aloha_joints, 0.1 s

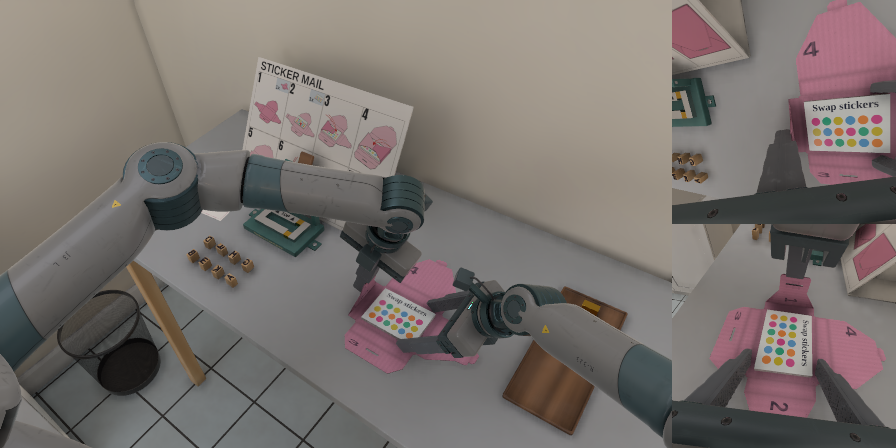R joints 89 64 -109 109 -66 33 -45, 588 -229 18, 22 67 -71, 95 -32 0, 93. L joints 97 -12 -107 66 93 -93 58, 626 -108 57, 11 32 -94, -29 -89 -34, 0. Torso joints 616. Camera 34 -343 845, 65 30 -70, 33 -94 -10
[1.696, -0.207, -1.863, 1.154, 1.628, -1.626, 1.016, 0.00, 1.558, 1.110, -1.910, 1.910, -1.147, 0.583, -0.787, 0.73, 0.616]

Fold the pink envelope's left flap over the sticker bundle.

[1.695, -0.208, -1.863, 1.152, 1.628, -1.625, 1.014, 0.00, 1.557, 1.105, -1.917, 1.907, -1.158, 0.580, -0.778, 0.73, 0.615]
